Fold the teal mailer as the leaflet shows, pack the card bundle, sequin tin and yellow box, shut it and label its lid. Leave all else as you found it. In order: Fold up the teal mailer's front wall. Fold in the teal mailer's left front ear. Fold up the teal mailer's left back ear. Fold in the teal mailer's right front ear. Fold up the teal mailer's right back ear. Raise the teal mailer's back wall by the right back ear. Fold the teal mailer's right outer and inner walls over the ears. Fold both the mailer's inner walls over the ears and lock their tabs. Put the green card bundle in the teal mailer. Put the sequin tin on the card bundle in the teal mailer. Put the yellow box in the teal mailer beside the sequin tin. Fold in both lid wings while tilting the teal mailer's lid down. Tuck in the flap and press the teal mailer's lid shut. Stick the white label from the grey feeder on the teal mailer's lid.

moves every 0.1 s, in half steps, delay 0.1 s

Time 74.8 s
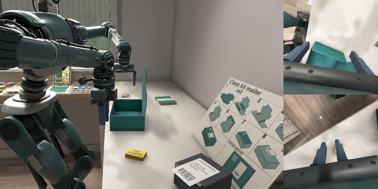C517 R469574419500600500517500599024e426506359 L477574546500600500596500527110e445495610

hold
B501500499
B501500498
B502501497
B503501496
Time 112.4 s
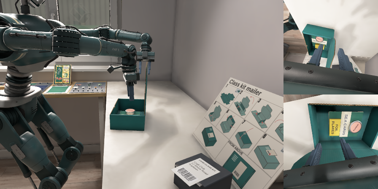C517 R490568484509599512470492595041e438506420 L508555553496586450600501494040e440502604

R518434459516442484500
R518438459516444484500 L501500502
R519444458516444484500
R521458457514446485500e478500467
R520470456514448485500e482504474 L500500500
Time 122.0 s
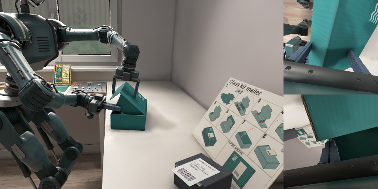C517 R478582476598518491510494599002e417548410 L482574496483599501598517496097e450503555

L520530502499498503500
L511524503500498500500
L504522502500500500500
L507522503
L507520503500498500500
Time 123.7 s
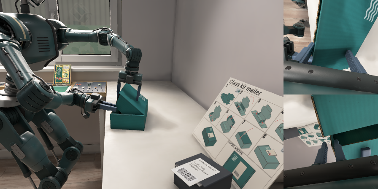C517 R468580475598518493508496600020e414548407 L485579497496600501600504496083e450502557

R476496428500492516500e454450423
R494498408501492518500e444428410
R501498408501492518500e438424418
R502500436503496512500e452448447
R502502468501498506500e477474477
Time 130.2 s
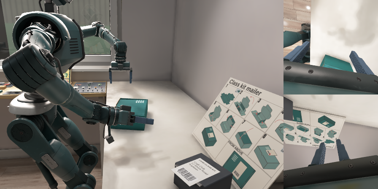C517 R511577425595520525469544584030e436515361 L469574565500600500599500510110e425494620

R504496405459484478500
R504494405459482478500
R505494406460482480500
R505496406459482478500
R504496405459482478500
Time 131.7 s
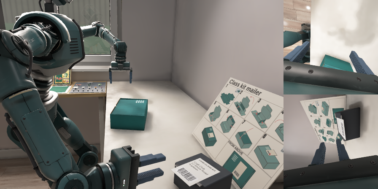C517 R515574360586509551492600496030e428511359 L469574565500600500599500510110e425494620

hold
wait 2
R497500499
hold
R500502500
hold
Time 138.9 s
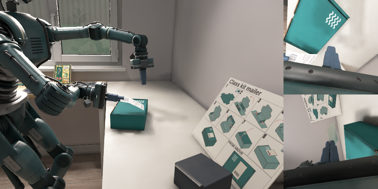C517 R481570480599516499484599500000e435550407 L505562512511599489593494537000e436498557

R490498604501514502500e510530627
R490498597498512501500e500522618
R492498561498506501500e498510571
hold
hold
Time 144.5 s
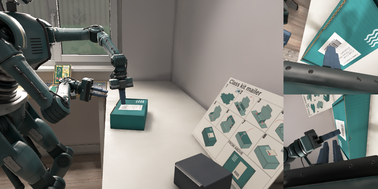C517 R459573502598517491483598501012e420569433 L479587502511599489593493537000e435502564

L499522498
hold
hold
L500508500
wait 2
R500500500500500500538 L500474504
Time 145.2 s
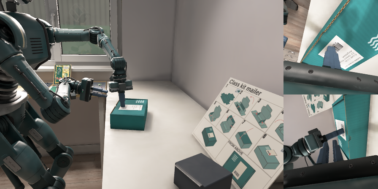C517 R459573502598517491483599501012e420569433 L479589502511599489593494537000e435503563

L500440512
R500500500 L498424536e484450540
L495430561500500500540
L493434579500500500540
L492438584500500500540
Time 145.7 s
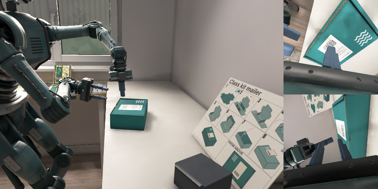C517 R459573501598517491483599501047e420569433 L478574512511599489593494537006e429493576

L492438588500500500540e455466569
L491442582
L495466550
L499490517
hold
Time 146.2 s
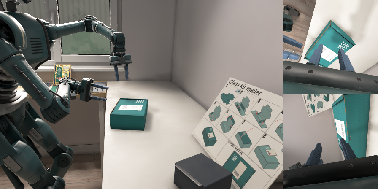C517 R459573502598517491483599501050e420569433 L475560530511599488593494537050e420487589

hold
hold
hold
hold
hold
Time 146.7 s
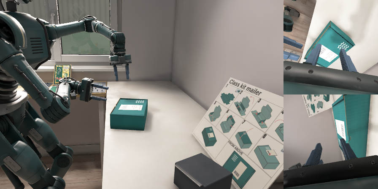C517 R459573501598517491483599501050e420569433 L476560530511599489593494537050e420487589

hold
hold
hold
hold
hold
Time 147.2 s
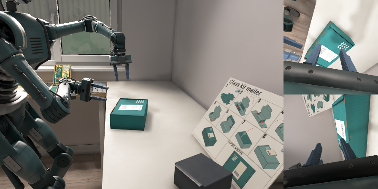C517 R459573501598517491483599501050e420569433 L476560530511599489593494537050e420487589

done
